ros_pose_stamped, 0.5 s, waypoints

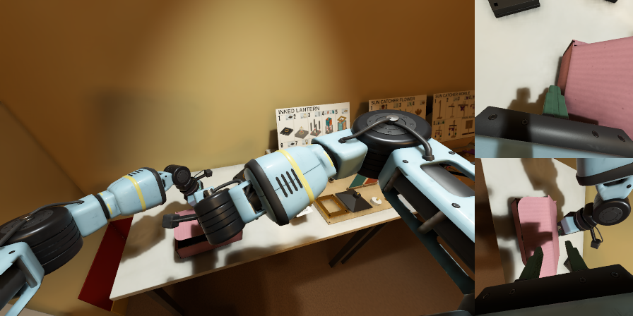R 449 48 976, 58 23 -78, 73 28 62, 44. L 595 58 816, 4 -43 -90, -99 -16 3, 0. Base. Camera 172 -10 1380, 79 -9 -61, -12 -99 0
right_pose: {position: {x: 0.4494, y: 0.0484, z: 0.9765}, orientation: {x: 0.534, y: 0.779, z: 0.273, w: 0.184}}
right_gripper: {position: 0.0438}
left_pose: {position: {x: 0.5955, y: 0.0584, z: 0.8158}, orientation: {x: 0.744, y: -0.630, z: 0.159, w: 0.156}}
left_gripper: {position: 0.0000}
base: {forward: 0.0000, left: 0.0000, turn_left: 0.000}

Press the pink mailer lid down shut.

right_pose: {position: {x: 0.4568, y: 0.0503, z: 0.9310}, orientation: {x: 0.549, y: 0.800, z: 0.201, w: 0.135}}
left_pose: {position: {x: 0.5956, y: 0.0585, z: 0.8161}, orientation: {x: 0.743, y: -0.631, z: 0.159, w: 0.156}}
base: {forward: 0.0001, left: 0.0001, turn_left: 0.000}
